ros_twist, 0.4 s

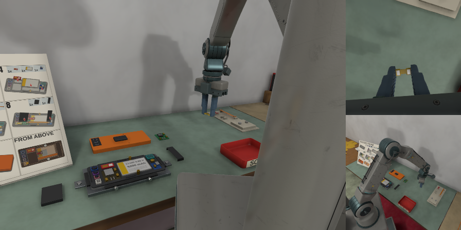R 562 109 69, -1 -1 -100, -65 -76 1, 25. Base. Camera -196 232 325, 94 1 -34, 3 -100 5

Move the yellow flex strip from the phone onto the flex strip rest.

twist: {linear: {x: 0.209, y: -0.157, z: -0.038}, angular: {x: -0.02, y: -0.01, z: -0.66}}
gripper: {position: 0.019}
cmd_vel: {linear: {x: 0.000, y: 0.000}, angular: {z: 0.000}}
